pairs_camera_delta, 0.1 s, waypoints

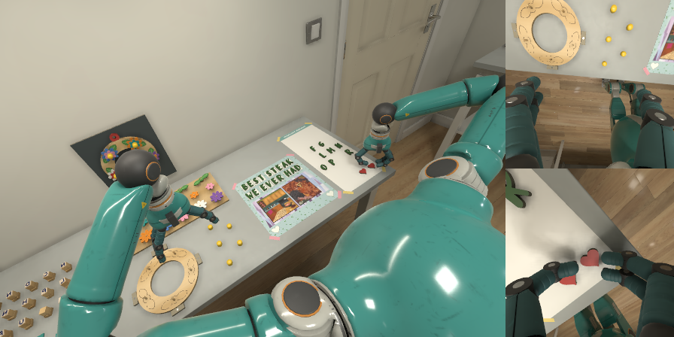R 475 -15 921, 17 71 69, 97 1 -25, 27, tips 0 -22 130, 12 22 131, -12 22 131. L -160 166 567, 18 70 69, 82 -50 30, 126, tips 0 75 145, 12 -74 147, -12 -74 147. Base. Camera 717, -17 -70 -69

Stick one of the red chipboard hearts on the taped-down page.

R: position x=+2 y=+6 z=+6 rotation rx=+0.1 ry=+0.3 rz=+0.1 grip=+1 thumb thumb_x=+0 thumb_y=+0 thumb_z=+0 index index_x=+0 index_y=+0 index_z=-1 middle middle_x=+0 middle_y=+0 middle_z=+1 | L: position x=+0 y=+1 z=+1 rotation rx=-0.1 ry=-0.4 rz=+0.2 | base forward=+0 left=+0 turn_left=+0.0
